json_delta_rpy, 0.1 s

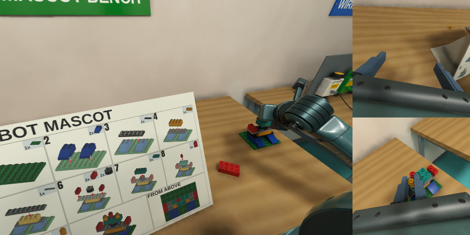R 426 -462 129, 71 -43 -56, -52 -85 0, 14. L 302 435 159, 74 -34 -57, -42 -91 -1, 110. Base. Camera 114 -27 414, 79 -25 -57, -30 -95 0

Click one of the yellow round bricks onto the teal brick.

{"right": {"position": {"x": 0.5, "y": 0.3, "z": -0.5}, "grip": 0.01}}
